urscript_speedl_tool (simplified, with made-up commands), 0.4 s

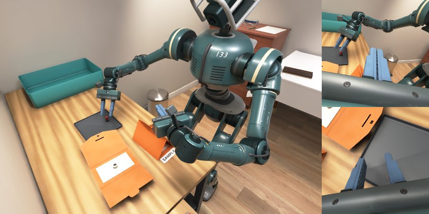R -279 578 696, -11 76 -64, -98 1 18, 36. L -8 393 500, -39 7 92, 92 3 39, 0. Base. Camera 658, 0 61 79, 100 1 0

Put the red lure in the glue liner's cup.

right: speedl(in_tool([-0.089, 0.046, -0.020, -0.22, 0.01, 0.24]), a=5)
right: rq_move(172)
left: speedl(in_tool([0.000, 0.000, 0.000, 0.00, 0.00, 0.00]), a=5)
left: rq_move(254)
set_base([0.000, 0.000, 0.000])
